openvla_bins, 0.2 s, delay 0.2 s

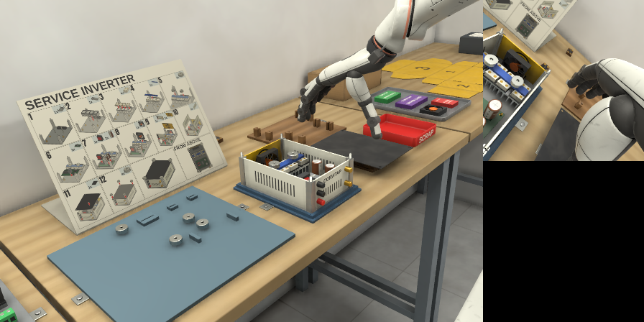R 228 -83 1098, 5 88 46, -78 -26 57, 136, tips 21 -29 167, 29 162 169, 5 162 170, -18 163 165, -40 158 138. Base. Camera 512, -7 -90 -42

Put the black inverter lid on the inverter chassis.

132 128 131 130 152 139 255 128 130 128 129 128 128 128 128 128 128 128 128 128 128 128 128 128 128
